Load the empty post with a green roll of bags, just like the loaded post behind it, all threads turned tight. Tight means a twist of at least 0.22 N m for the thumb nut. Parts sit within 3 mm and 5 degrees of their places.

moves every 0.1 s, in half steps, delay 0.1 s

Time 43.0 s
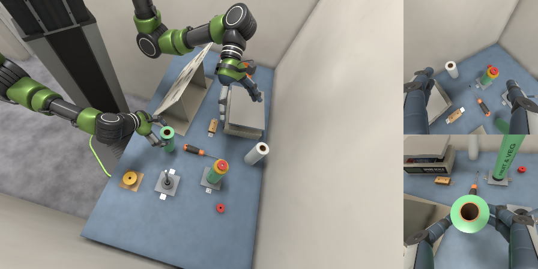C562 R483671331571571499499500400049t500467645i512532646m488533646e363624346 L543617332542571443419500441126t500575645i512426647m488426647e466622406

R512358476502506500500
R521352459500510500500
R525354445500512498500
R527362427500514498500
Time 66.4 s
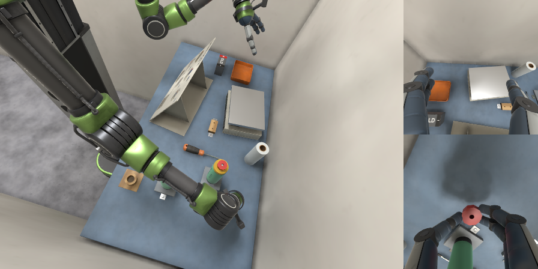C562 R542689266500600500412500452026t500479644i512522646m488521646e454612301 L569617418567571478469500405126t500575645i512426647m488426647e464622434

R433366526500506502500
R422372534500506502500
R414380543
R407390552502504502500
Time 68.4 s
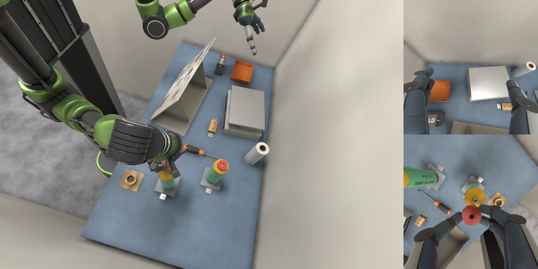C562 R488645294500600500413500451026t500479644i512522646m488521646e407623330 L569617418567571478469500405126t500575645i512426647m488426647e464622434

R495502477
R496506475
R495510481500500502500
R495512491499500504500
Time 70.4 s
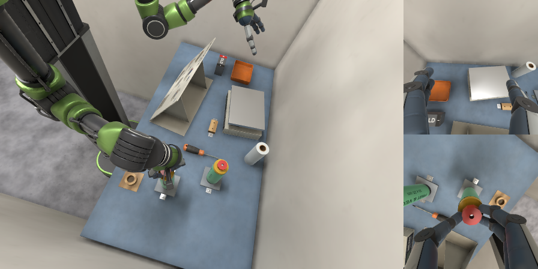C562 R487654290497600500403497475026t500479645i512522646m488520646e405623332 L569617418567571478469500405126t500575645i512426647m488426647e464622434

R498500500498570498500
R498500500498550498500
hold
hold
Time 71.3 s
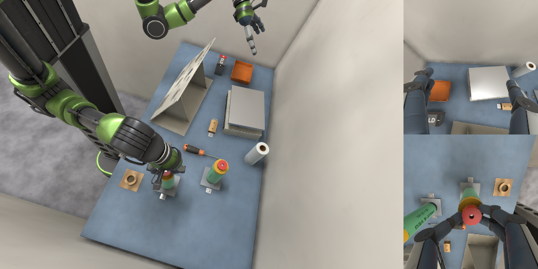C562 R487654290498600501401497512026t500479645i512522646m488520646e400622334 L569617418567571478469500405126t500575645i512426647m488426647e464622434

R458496485497492495500t500499500i500502500m500502500
R456498473498490498500t500501499i500505500m500505500
R452500470500490500500t500504498i500506500m500506500
R449500478502490500500t500508498
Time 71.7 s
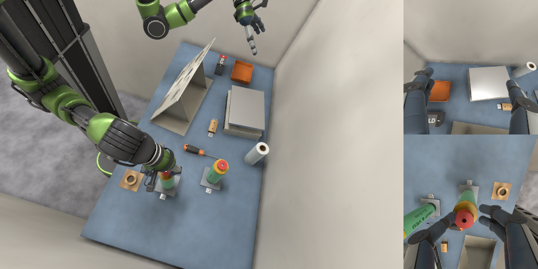C562 R483654287500600499400500507041t500465646i512524646m488522645e397621337 L569618419567571478469500405126t500575645i512426647m488426647e464622434

R452500497502490500500t500512498
R459500514500490502500t500515497
R471500528500490502500t500513497
R481500533500490500500t500508498
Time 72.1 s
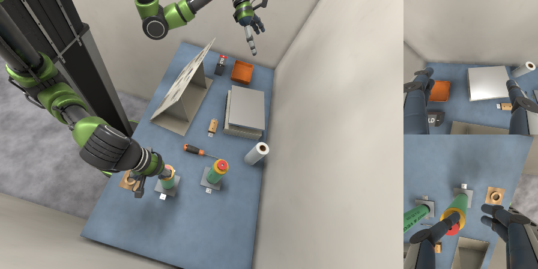C562 R475654285500600500400500503034t500475644i512527646m488525646e396620342 L568617418567571478469500405126t500575645i512426647m488426647e464622434

R490500525
Rt500497502m500501501
Rt500493502
R498500500t500493502m500501501
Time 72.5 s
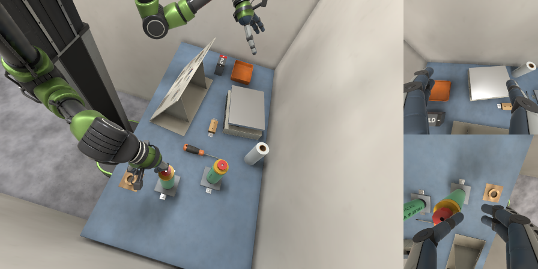C562 R474654289500600500400500499032t500478644i512527646m488526646e393619344 L569617419567571478469500405126t500575645i512426647m488426647e464622434

Rt500493501m500501500
Rt500493502
Rt500492502
Rt500492502
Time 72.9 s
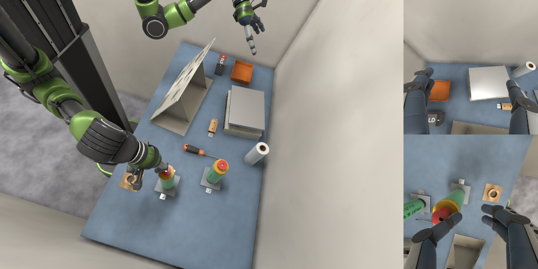C562 R474654289500600500400500499034t500476644i512527646m488527646e393619344 L568617418567571478469500405126t500575645i512426647m488426647e464622434

R504500503500492500500t500491502
R505500509500476500500
R510500514500462500500t500490501
R514500516500454500500t500490501
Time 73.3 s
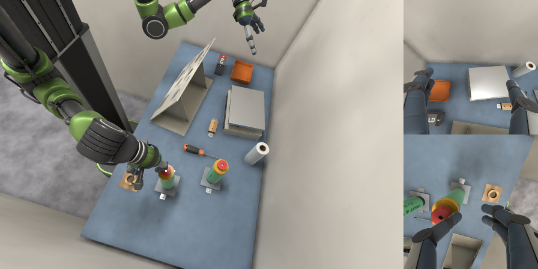C562 R474654290500600500400500495035t500475645i512527646m488527646e393619344 L568617418567571478469500405126t500575645i512426647m488426647e464622434

R518502515500452500500t500489501
R525502510500450500500t500489502
R530500501500450500500
R534500489500450500500
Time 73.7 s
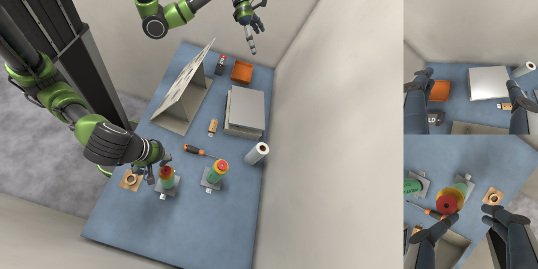C562 R476654292500600500405500469040t500470645i512527646m488527646e396621341 L568617419567571478469500405126t500575645i512426647m488426647e464622434

R534498477500456500500
R533498469500462500500t500501500
R526498464500474500500t500506499
R520498463t500508499
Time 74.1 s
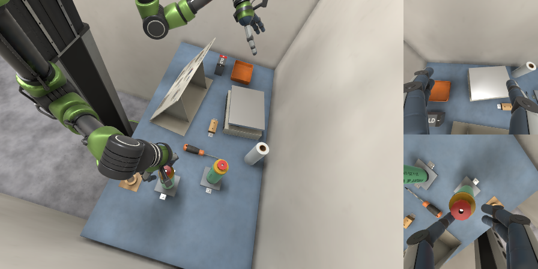C562 R483654289500600500418500443047t500463647i512527646m488527646e404623334 L569617418567571478469500405126t500575645i512426647m488426647e464622434

R510500461t500510498
R500500460t500511498
R488500462t500513498
R477500466t500514497
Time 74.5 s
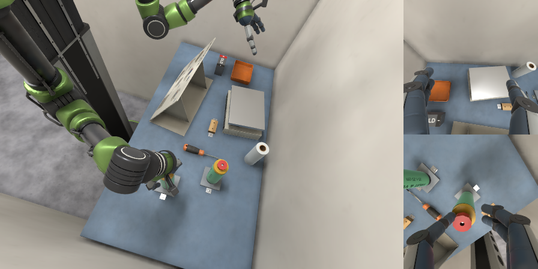C562 R485654283500600500420500440046t500465646i512527646m488527646e410624329 L569618419567571478469500405126t500575645i512426647m488426647e464622434

R469500477t500513497
R463500490t500511498
R461498504
R461500514t500501500
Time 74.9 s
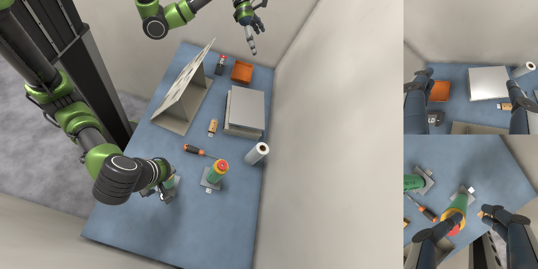C562 R482654279500600500420500441033t500477644i512527646m488527646e411624329 L569617418567571478469500405126t500575645i512426647m488426647e464622434

R468500523t500495501
R475500531t500493501
R482500536t500493502
R490500539t500492502
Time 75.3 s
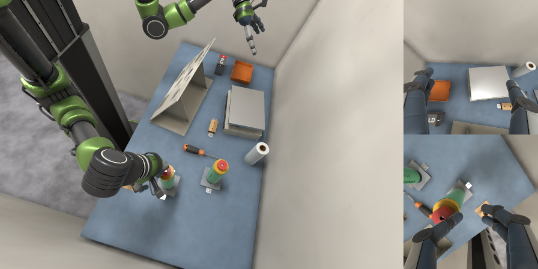C562 R476654283500600500420500441033t500477644i512527646m488527646e407623334 L569617418567571478469500405126t500575645i512426647m488426647e464622434

R502500541t500491502
R512500538t500491502
R526500528t500491501
R534500513t500492501
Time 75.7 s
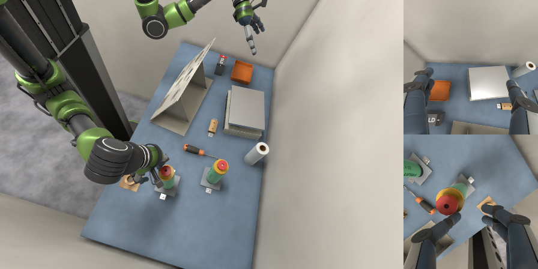C562 R476654289500600500420500440037t500473645i512527646m488527646e403622337 L568617418567571478469500405126t500575645i512426647m488426647e464622434

R539502496t500494501
R537500481
R531500468t500499500
R522500463t500503500
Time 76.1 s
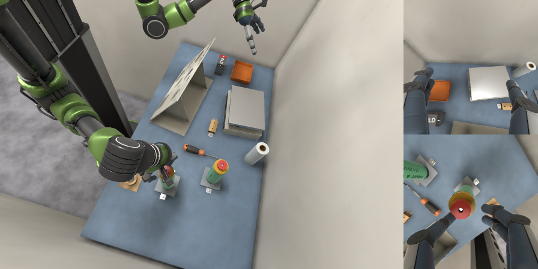C562 R482654290500600500420500440045t500465646i512527646m488527646e405623333 L569617419567571478469500405126t500575645i512426647m488426647e464622434

R512500459t500506499
R500500460500500500500t500508499
R488500462t500510499
R479498466t500511499
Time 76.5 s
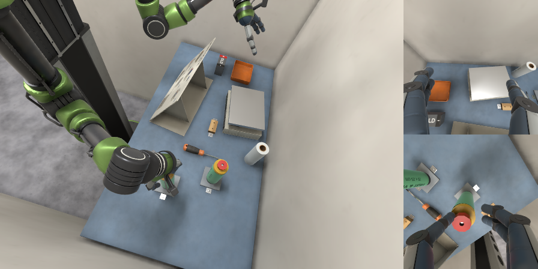C562 R485654283500600500420500440047t500463646i512527646m488527646e410624329 L569617419567571478469500405126t500575645i512426647m488426647e464622434

R471498477t500513498
R463500488t500513498
R459500502
R459500514t500505499
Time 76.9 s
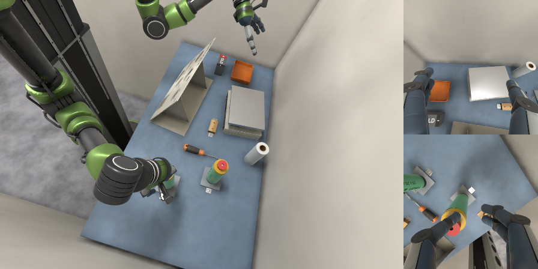C562 R482654279500600500420500440037t500473645i512527646m488527646e411624329 L569617418567571478469500405126t500575645i512426647m488426647e464622434

R466500525
R472500534t500498500
R482500538t500495501
R490500539t500493501
